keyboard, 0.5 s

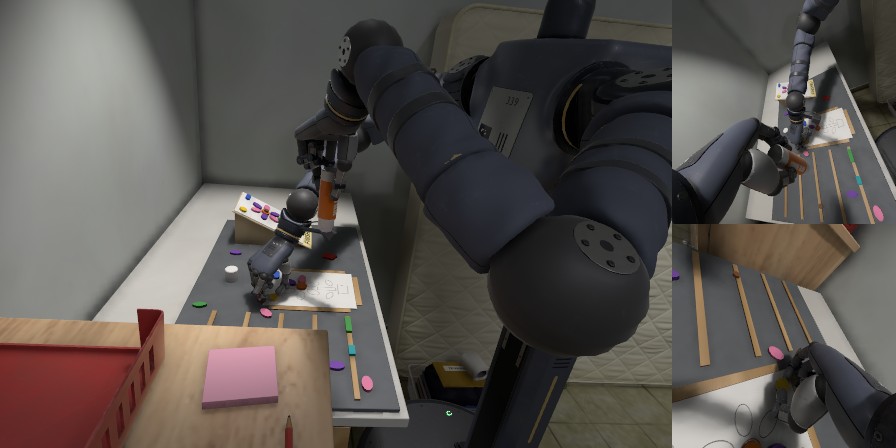R -97 517 738, 4 100 4, -67 5 -74, 7, tips 17 30 107, 18 61 108, 7 43 69, -10 41 61, -22 40 56. L 8 193 581, 0 100 0, 43 0 -90, 22, tips 16 -30 124, 24 -67 126, 7 -67 125, -10 -43 56, -22 -42 51. Base. Camera 531, 4 40 92, 100 -9 0

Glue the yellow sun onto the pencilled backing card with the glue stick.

R> z3 thumb 0 -4 1 index 0 5 1 L> x15
